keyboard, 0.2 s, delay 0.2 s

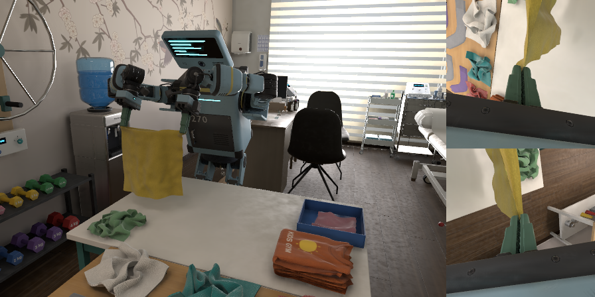R -392 275 1262, -14 90 -42, -32 -44 -84, 2. L -143 276 1166, -16 90 -41, 32 44 84, 2. Base. Camera 1420, 0 28 96, 100 -2 0

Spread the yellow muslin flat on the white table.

R> z3 L> x2
